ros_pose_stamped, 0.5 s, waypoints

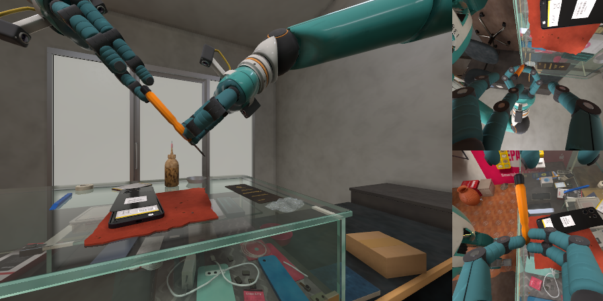R 418 -62 132, 1 72 -69, 100 -3 -2, 2, tips 0 -12 130, 12 9 131, -12 6 130. L 444 5 216, -12 -67 -73, 99 -8 -9, 60, tips 0 43 146, 12 -54 148, -12 -14 156. Base. Head -22 0. Camera 191 -34 113, 92 -38 0, -38 -92 0
right_pose: {position: {x: 0.4180, y: -0.0619, z: 0.1319}, orientation: {x: -0.664, y: -0.636, z: -0.276, w: 0.280}}
right_gripper: {position: 0.0020}
right_thumb: {thumb_x: 0.0000, thumb_y: -0.0120, thumb_z: 0.1297}
right_index: {index_x: 0.0115, index_y: 0.0087, index_z: 0.1307}
right_middle: {middle_x: -0.0115, middle_y: 0.0055, middle_z: 0.1302}
left_pose: {position: {x: 0.4441, y: 0.0048, z: 0.2156}, orientation: {x: 0.673, y: 0.642, z: -0.298, w: 0.215}}
left_gripper: {position: 0.0596}
left_thumb: {thumb_x: 0.0000, thumb_y: 0.0429, thumb_z: 0.1459}
left_index: {index_x: 0.0115, index_y: -0.0540, index_z: 0.1478}
left_middle: {middle_x: -0.0115, middle_y: -0.0136, middle_z: 0.1557}
base: {forward: 0.0000, left: 0.0000, turn_left: 0.000}
head: {pan: -0.391, tilt: 0.001}

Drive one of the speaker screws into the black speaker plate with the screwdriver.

right_gripper: {position: 0.0000}
right_thumb: {thumb_x: 0.0000, thumb_y: -0.0057, thumb_z: 0.1262}
right_index: {index_x: 0.0115, index_y: 0.0004, index_z: 0.1256}
right_middle: {middle_x: -0.0115, middle_y: 0.0026, middle_z: 0.1289}
left_pose: {position: {x: 0.4448, y: 0.0062, z: 0.2167}, orientation: {x: 0.673, y: 0.642, z: -0.298, w: 0.214}}
left_gripper: {position: 0.0321}
left_thumb: {thumb_x: 0.0000, thumb_y: 0.0195, thumb_z: 0.1492}
left_index: {index_x: 0.0115, index_y: -0.0290, index_z: 0.1541}
left_middle: {middle_x: -0.0115, middle_y: -0.0095, middle_z: 0.1557}
